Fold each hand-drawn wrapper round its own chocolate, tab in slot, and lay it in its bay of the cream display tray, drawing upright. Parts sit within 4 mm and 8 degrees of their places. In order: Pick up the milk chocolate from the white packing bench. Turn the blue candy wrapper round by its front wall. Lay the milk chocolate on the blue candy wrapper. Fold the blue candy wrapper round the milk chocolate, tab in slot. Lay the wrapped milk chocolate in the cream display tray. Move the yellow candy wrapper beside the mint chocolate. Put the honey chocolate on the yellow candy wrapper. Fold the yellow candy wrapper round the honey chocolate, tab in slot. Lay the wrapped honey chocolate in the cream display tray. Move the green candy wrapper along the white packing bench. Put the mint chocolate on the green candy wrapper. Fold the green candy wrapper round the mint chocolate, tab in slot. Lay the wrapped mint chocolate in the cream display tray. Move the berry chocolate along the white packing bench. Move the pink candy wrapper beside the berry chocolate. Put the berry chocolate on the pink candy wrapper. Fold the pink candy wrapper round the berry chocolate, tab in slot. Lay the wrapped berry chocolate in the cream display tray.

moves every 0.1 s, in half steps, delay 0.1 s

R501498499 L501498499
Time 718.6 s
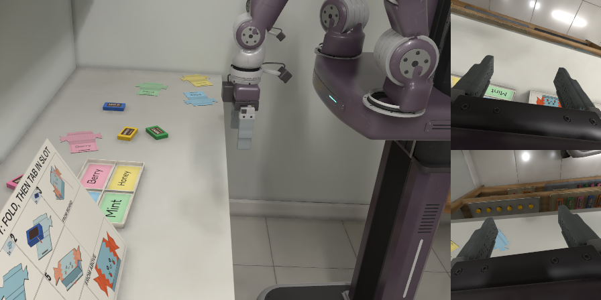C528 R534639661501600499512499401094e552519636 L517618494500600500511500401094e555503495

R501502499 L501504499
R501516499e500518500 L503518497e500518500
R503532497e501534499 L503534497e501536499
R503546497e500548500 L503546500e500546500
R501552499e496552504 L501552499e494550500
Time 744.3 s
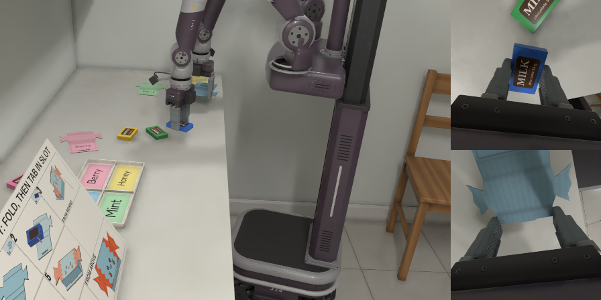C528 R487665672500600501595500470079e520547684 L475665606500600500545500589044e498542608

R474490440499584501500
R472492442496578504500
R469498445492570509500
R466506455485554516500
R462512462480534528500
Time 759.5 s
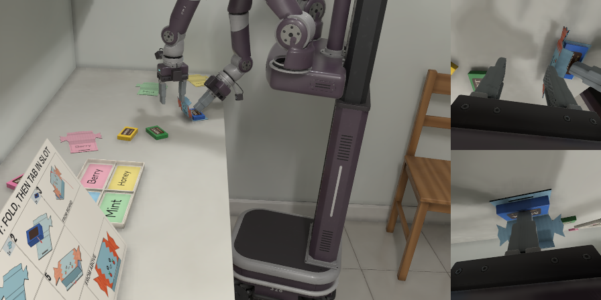C528 R487673659435570469544500410000e522564676 L466662648500600500590500544060e499545635

R507494507 L543500521
R509490522 L543504521
R516488542 L540506521
R522492561 L538510518
R526494573 L532512516
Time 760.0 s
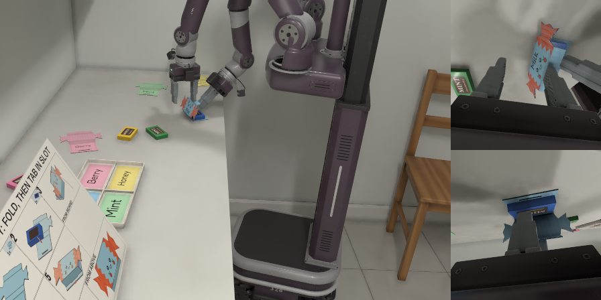C528 R489671665437571469544500410000e522562679 L476663653500600500590501544060e503543640

R524494568 L529518513
R518494554 L525522512
R511496532 L522526509
R506500511 L517530508
L513530504
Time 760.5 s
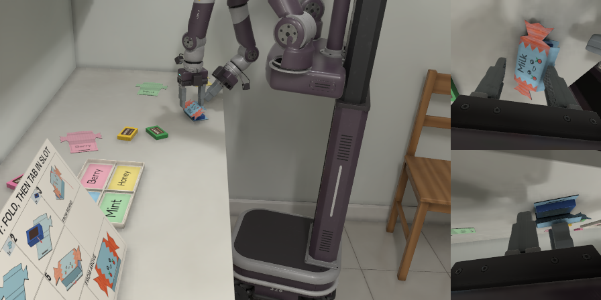C528 R494670678437571469544500410000e519561693 L482668656500600500590500544060e504546644

L509526502
L504516501
hold
hold
hold
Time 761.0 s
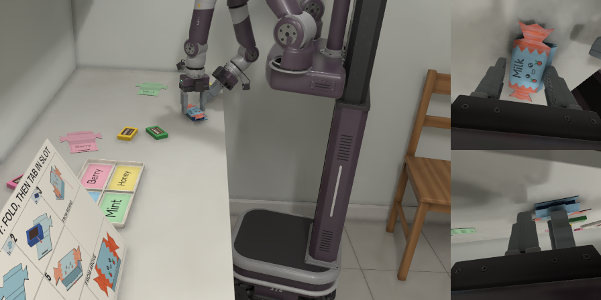C528 R494670678437571469544500410000e519562693 L484673657500600500590500544060e503550646

L503500500
L506502500
L504506498
L501508499
L499508499
L500504500
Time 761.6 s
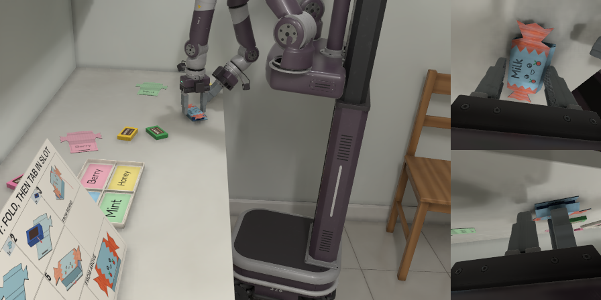C528 R494670678437571469544500410000e519562693 L484675657500600500590500544060e502551646

hold
L501500499500500500497
hold
L501500499500500500497
hold
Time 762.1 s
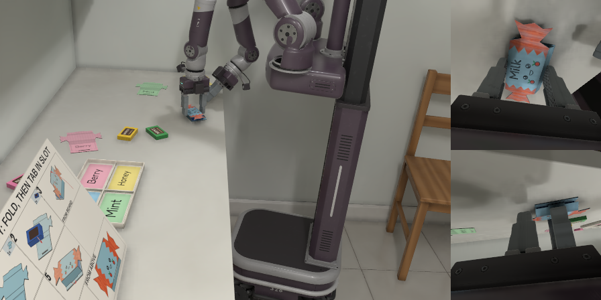C528 R494670678437571469544500410000e519562693 L484675657500600500590500544057e502552646

L501498501500500500497
hold
L501500501501500501497
hold
L501500499500500500497
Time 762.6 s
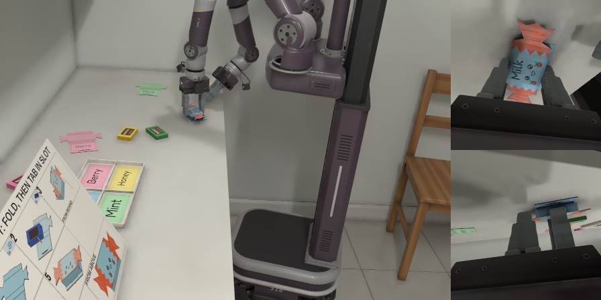C528 R494670678437571469544500410000e519562693 L484675657500600500590500544050e502552646

L503498497501500496500
L504498498504500493500
L506500503505500488500
L507502504504500490500
L509506502
